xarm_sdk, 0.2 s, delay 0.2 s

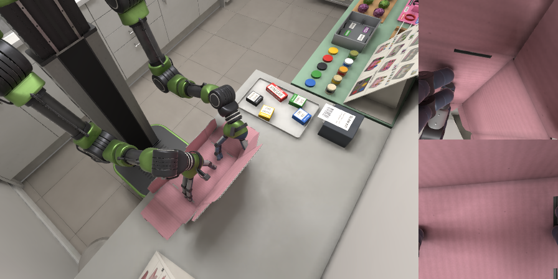R 579 -36 18, 22 -3 -98, 1 -100 3, 126, tips 0 -76 145, 12 74 147, -12 72 147. L 613 99 30, 28 -63 -72, 95 30 10, 70, tips 0 45 145, 12 -42 146, -12 -42 147. Base. Camera 850 -193 844, -38 33 -87, 76 64 -9
right.set_servo_cartesian([579.2, -36.2, 17.9, 178.3, -12.4, 0.8])
right.set_gripper_position(850)
right.move_thumb(0.0, -75.6, 145.1)
right.move_index(11.5, 73.7, 146.7)
right.move_middle(-11.5, 72.4, 147.3)
left.set_servo_cartesian([612.5, 99.0, 29.9, 172.4, 43.2, 102.6])
left.set_gripper_position(469)
left.move_thumb(0.0, 44.6, 145.3)
left.move_index(11.5, -41.7, 146.3)
left.move_middle(-11.5, -42.4, 146.6)
base.move(0.0, 0.0, 0.0)

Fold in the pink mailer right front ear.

right.set_servo_cartesian([582.9, -16.9, 4.5, 179.0, -12.3, 0.0])
right.set_gripper_position(776)
right.move_thumb(0.0, -62.9, 150.4)
right.move_index(11.5, 73.6, 146.8)
right.move_middle(-11.5, 39.1, 153.4)
left.set_servo_cartesian([612.1, 119.8, 17.6, 173.3, 43.1, 103.0])
left.set_gripper_position(437)
left.move_thumb(0.0, 38.7, 146.0)
left.move_index(11.5, -43.7, 147.2)
base.move(-0.2, -0.3, -0.1)
